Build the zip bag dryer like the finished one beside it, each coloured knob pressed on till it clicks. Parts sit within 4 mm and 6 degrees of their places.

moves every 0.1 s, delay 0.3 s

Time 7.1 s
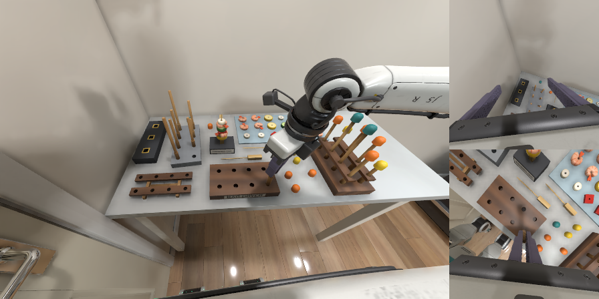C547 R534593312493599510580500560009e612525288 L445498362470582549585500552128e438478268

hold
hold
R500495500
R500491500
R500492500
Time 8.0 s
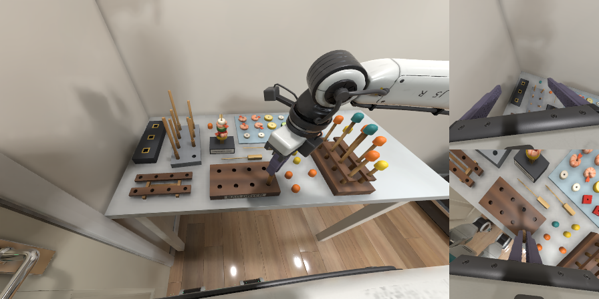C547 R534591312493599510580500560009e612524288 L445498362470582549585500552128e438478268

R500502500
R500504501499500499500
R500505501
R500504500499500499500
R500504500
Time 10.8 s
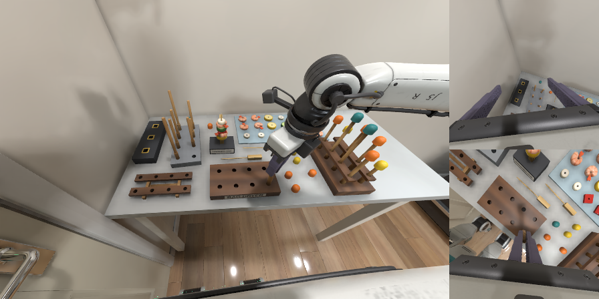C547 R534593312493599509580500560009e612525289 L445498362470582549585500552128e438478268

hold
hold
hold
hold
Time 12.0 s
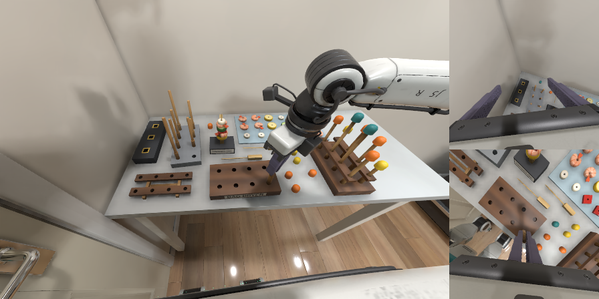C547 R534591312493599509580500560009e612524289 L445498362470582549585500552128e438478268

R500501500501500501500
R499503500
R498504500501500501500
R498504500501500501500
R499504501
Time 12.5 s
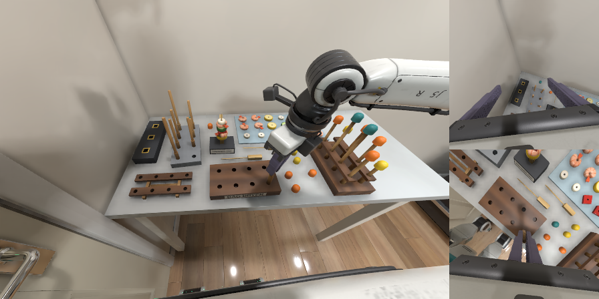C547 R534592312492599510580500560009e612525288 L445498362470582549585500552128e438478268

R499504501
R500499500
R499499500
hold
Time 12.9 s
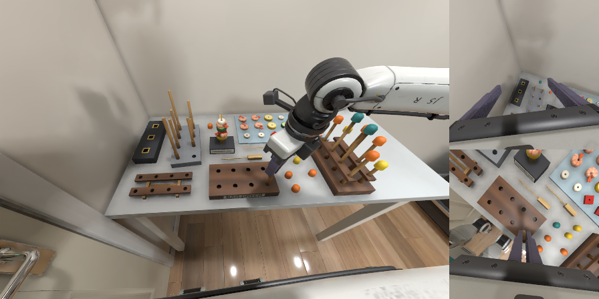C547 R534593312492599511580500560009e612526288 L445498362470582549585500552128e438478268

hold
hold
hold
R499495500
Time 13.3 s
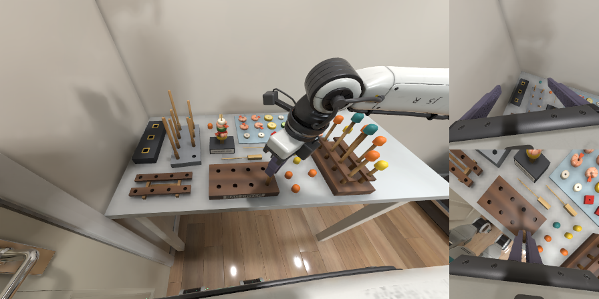C547 R533593312492599511580500560009e612526288 L445498362470582549585500552128e438478268

R499491500
R500493500
hold
hold
R500500500
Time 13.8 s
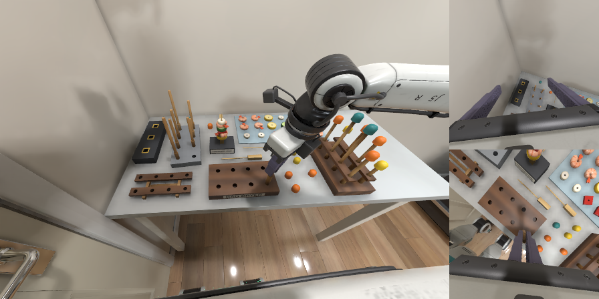C547 R533591312492599511580500560009e612525288 L445498362470582549585500552128e438478268

hold
R501502500500500499500
R501503499
R501505499499500499500
R500506500
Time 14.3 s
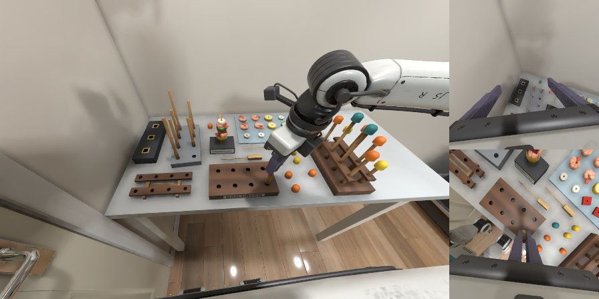C547 R533591312491599511580500560009e612525288 L445498362470582549585500552128e438478268

R500504500
hold
hold
R501503500
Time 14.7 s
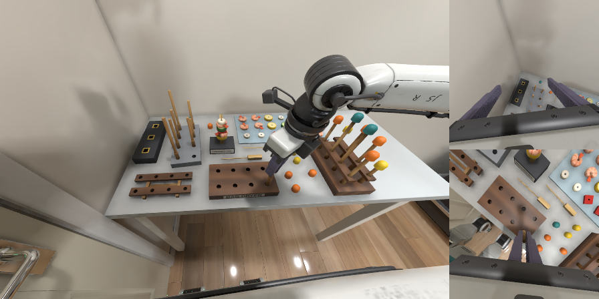C547 R534593312493599510580500560009e612526289 L445498362470582549585500552128e438478268

R501507500
R501509499
R501512499
hold
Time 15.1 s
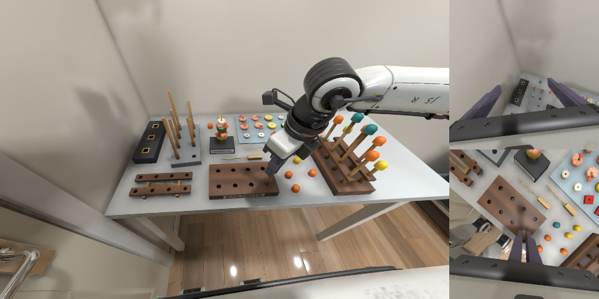C547 R534593312492599511580500560009e612526289 L445498362470582549585500552128e438478268

R501510499
hold
hold
R501511500
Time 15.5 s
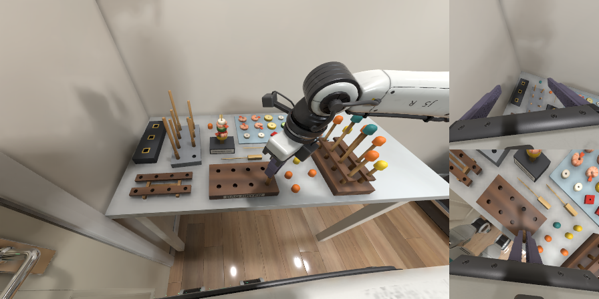C547 R534595312492599511580499560009e612527289 L445498362470582549585500552128e438478268

R501514500
R501515499
R501515499
hold
R501510499
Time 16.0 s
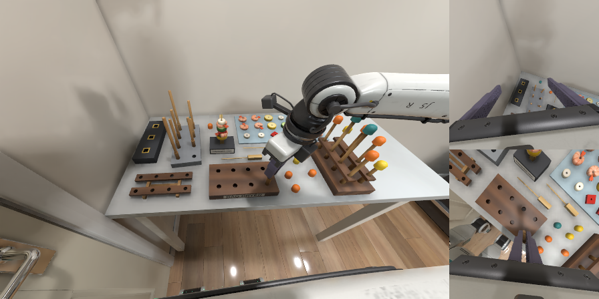C547 R534596312492599511580500560009e612528289 L445498362470582549585500552128e438478268

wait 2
R501505499
R501502499499500499521
R501501499
hold
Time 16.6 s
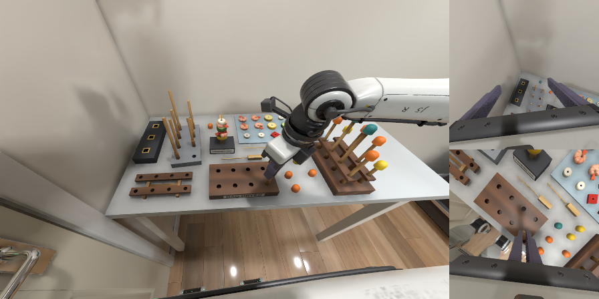C547 R534597312492599511580499560009e612528289 L445498362470582549585500552128e438478268

hold
hold
hold
R500499500
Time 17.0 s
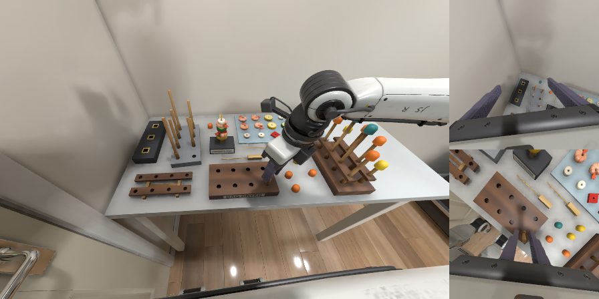C547 R534598312493599511580499560030e612528289 L445498361470582549585500552128e438478268

R500491500
R499482501
R494471504500500501500
R488466508e490482505
R476473516501500501500
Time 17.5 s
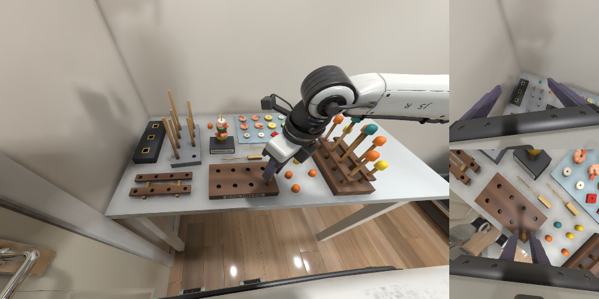C547 R534593312493599511580499560030e612526289 L445498362470582549585500552128e438478268

R465483524502500501500
R460489527503500501500
R459490527503500502500
R460489527
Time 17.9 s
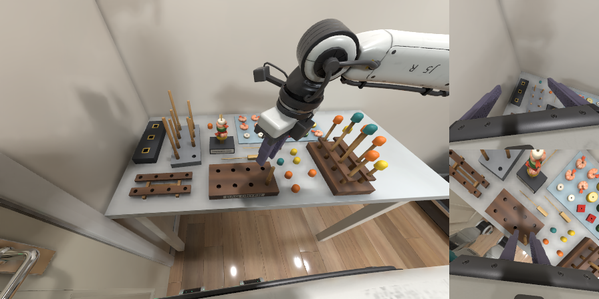C547 R524582319492599512580500560030e602520295 L445498361470582549585500552128e438478268

R460489527502500502500
R460489527503500503500e463493511
R460489527504500503500e463492508
R461489527
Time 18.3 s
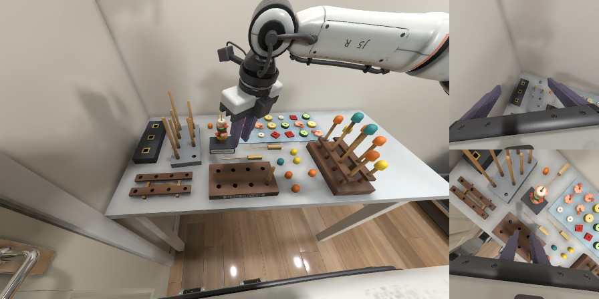C547 R506577331490598514580500560030e585517303 L445498361470582549585500552128e438478268

R460489528503500502500
R460489528503501502500
R460489527503501502500
R461492527504500502500
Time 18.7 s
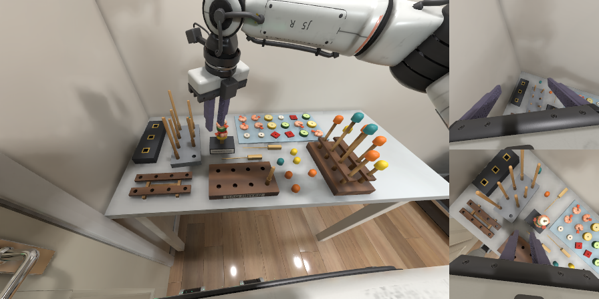C547 R488572343487598518580500560030e567515306 L445498362470582549585500552128e438478268

R464497526504500502500
R476507518
R490514509
R498511504501500501500
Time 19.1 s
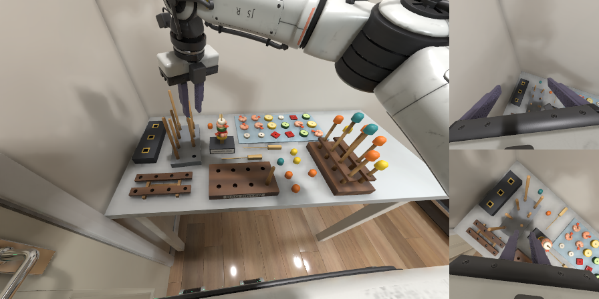C547 R471568354485597521580500559030e546515305 L445498362470582549585500552128e438478268

hold
hold
hold
R500508500
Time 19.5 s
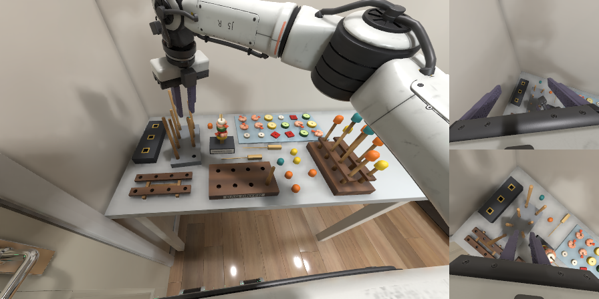C547 R468572356484596522580500559030e543517305 L445498362470582549585500552128e438478268

R500516500
R501523499
R500525499
R500523500
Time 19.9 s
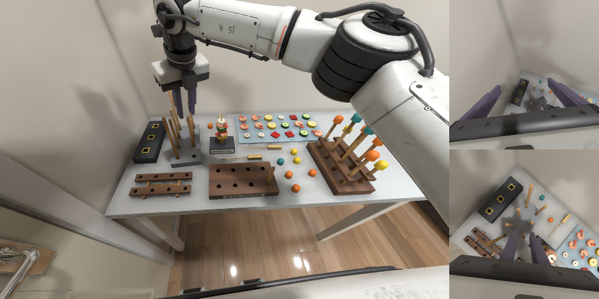C547 R468576356484596522581500559030e544519306 L445498362470582549585500552128e438478268

R500518500
R501510500
R500503500
hold
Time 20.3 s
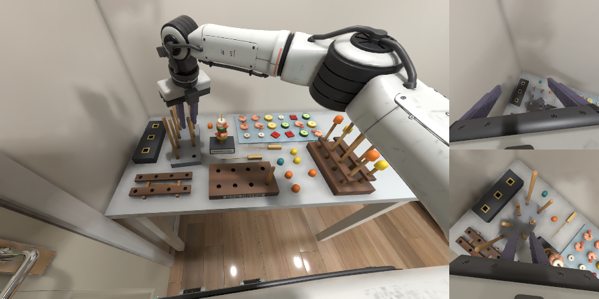C547 R468585356484596522581500559030e545523307 L445498362470582549585500552128e438478268

R500500500500499501470
hold
R500500500500500500500
hold
hold
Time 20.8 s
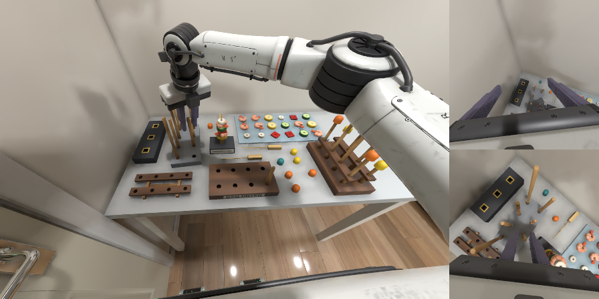C547 R468586356483596522580500560030e546524307 L445498362470582549585500552128e438478268

hold
R500498500
R500489500
R502480498
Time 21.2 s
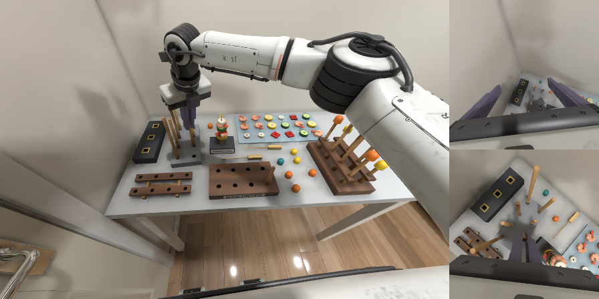C547 R468586356483596522580500560009e546524307 L445498362470582549585500552128e438478268

R512478490500503500500
R524480481500506500500
R534487473500507500500
R539495468499508500500
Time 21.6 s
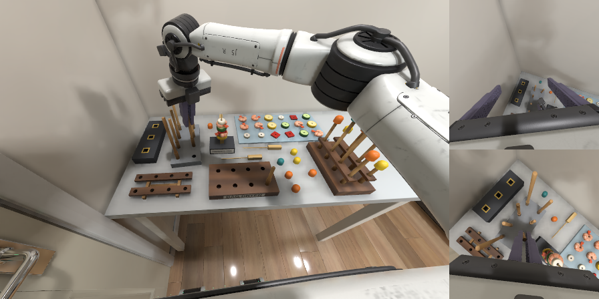C547 R469581355484596522581500559009e549520307 L445498362470582549585500552128e439478268

R541500466499509500500
R542500466499510499500e542490492
R542500466498510499500e539490490
R541500465498509499500
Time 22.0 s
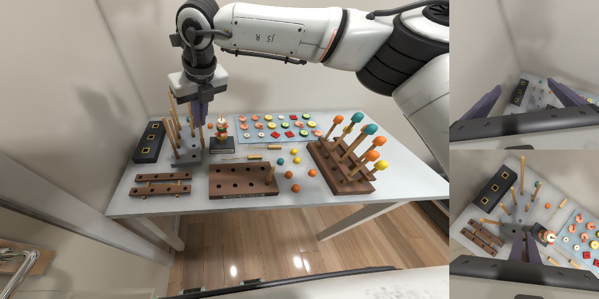C547 R484576343485596525587500549009e569516306 L445498362470582549585500552128e438478268

R541501465499509499500
R542501466499509500500
R541500466499509500500
R538501468499509499500
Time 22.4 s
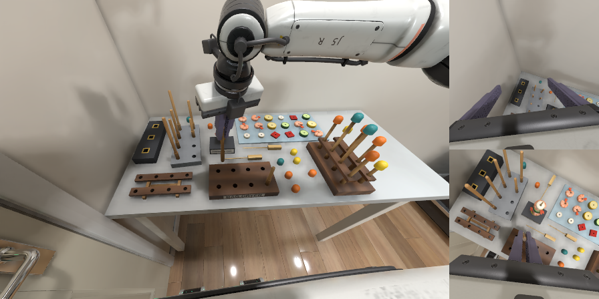C547 R502576328490596527593500537009e586512301 L445498362470582549585500552128e438478268

R527506478499507499500
R515510488
R506508495
R501503499499501500500
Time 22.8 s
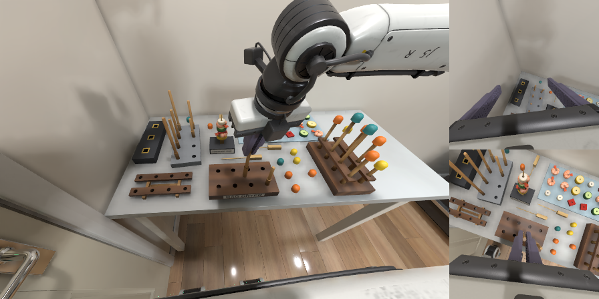C547 R517576315492596528597500525009e598512295 L445498362470582549585500552128e438478268

hold
hold
R499503501
R497506501499500499500
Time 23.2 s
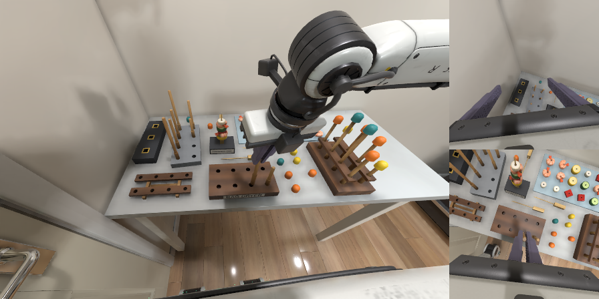C547 R522579312494596527598500522009e601514294 L445498362470582549585500552128e438478268

R498507500
R499506500
R500504500
hold
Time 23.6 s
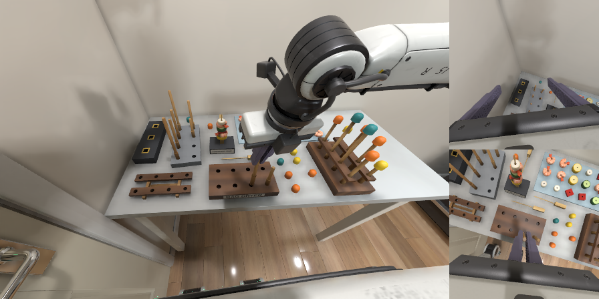C547 R521580312495596526598500522009e599515295 L445498362470582549585500552128e438478268

hold
hold
R500503500
R500506500
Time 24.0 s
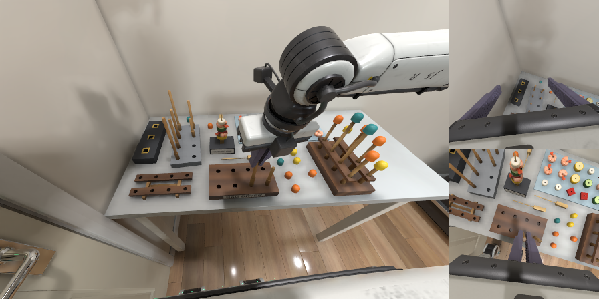C547 R521582312495596526598500522009e600515295 L445498362470582549585500552128e438478268

R500508500e500500500
R500508500
R500508499
R500508499
R500508500
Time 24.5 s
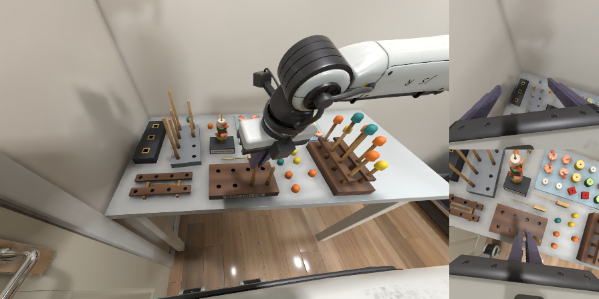C547 R521585312495596526598500522009e599516295 L445498362470582549585500552128e438478268

R500510500
hold
R501511500
hold
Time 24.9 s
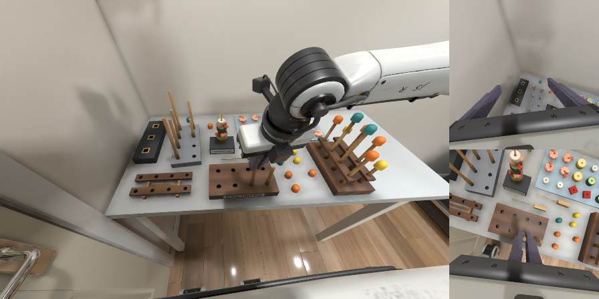C547 R521586312495596527598499522009e599516296 L445498362470582549585500552128e438478268

hold
hold
R501512500
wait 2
R501509499
R501506500
R501503500
R501500499499500500521
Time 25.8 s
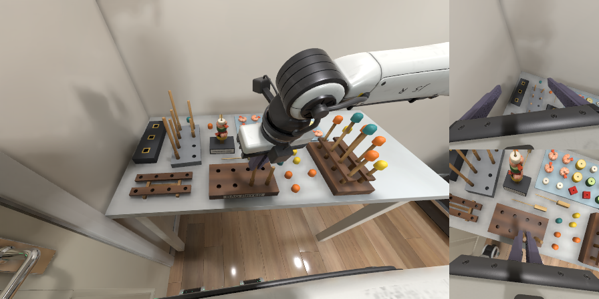C547 R521586313494596527598500522009e599517296 L445498362470582549585500552128e438478268

hold
R500499499
hold
hold
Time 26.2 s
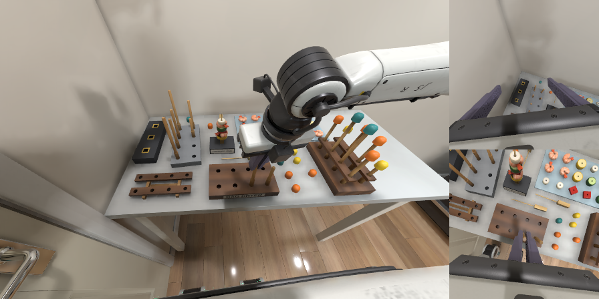C547 R521586312494596527598500522009e600516295 L445498362470582549585500552128e438478268

hold
R500499500
R500492500
R499483501
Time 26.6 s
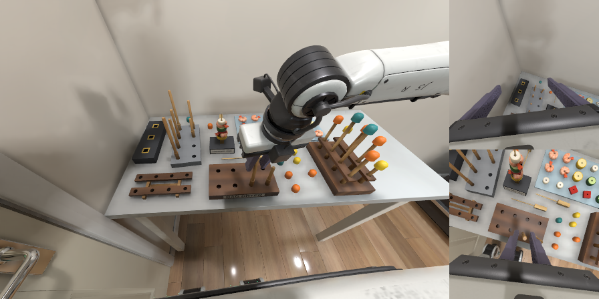C547 R521586312494596526598500522030e600516295 L445498362470582549585500552128e438478268

R495472502500499500500
R488465505501498500500
R475473511502495501500e478484505
R461486517502493501500
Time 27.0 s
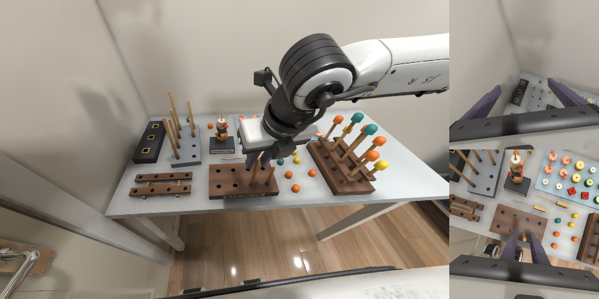C547 R520580312494596526598500522030e599513295 L445498362470582549585500552128e438478268

R456492520502492501500
R455493520503492501500
R456492519503492502500
R456492519503492502500
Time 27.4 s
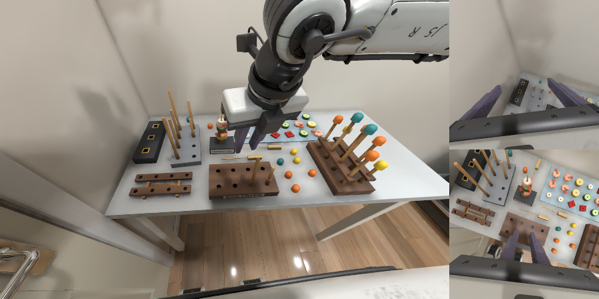C547 R507570318491596528595500530030e586508299 L445498361470582549585500552128e438478268

R455492520503492502500
R455492520503492502500e465496503
R456491519504492502500e465498502
R456491519504491502500e464502501
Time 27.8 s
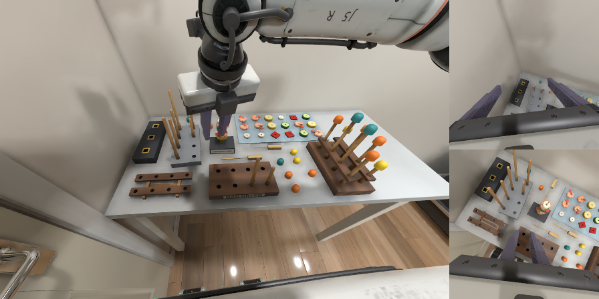C547 R487567326486594530591500542030e570508303 L445498361470582549585500552128e438478268

R456492519503492502500
R458492519503493502500
R467494515503494502500
R478496510503496501500
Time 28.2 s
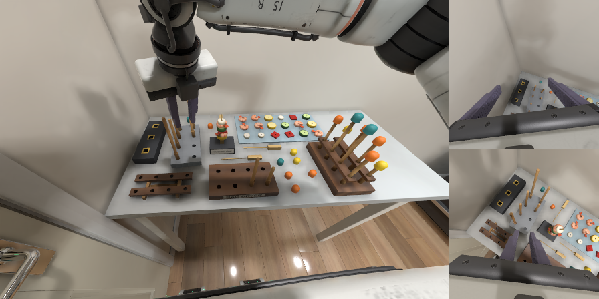C547 R468563335480593531585500553030e553508304 L445498362470582549585500552128e438478268

R490498505502498501500
R497499501
hold
hold
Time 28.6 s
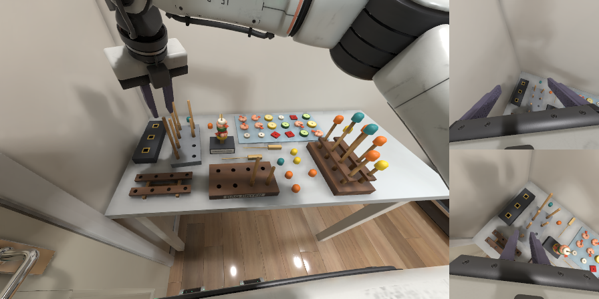C547 R455560340477592533581499559030e543509302 L445498362470582549585500552128e439478268

R500508501
R500517501
R500523501
R500526500
